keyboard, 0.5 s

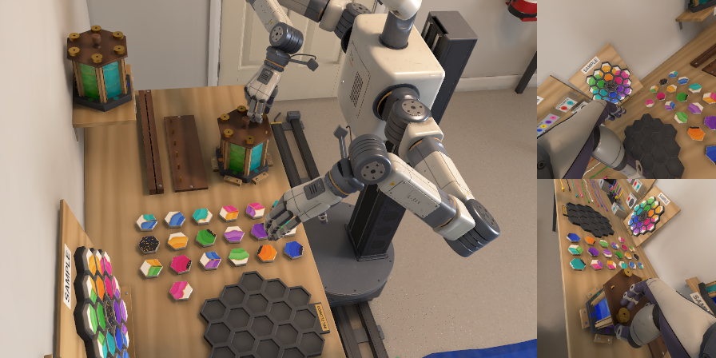R 94 1034 1180, 0 100 0, -56 0 -83, 32, tips 15 23 124, 24 70 125, 6 70 125, -10 42 59, -22 41 54. L 155 889 688, 0 100 0, 98 0 21, 96, tips 15 12 123, 21 -106 124, 4 -106 125, -13 -107 122, -28 -104 102. Base. Camera 1197, 8 74 67, 99 -11 0

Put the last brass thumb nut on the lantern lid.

R> a1 r16 thumb 0 -2 -1 index 0 3 0 middle 0 2 1 ring 0 0 1 little 1 -2 4
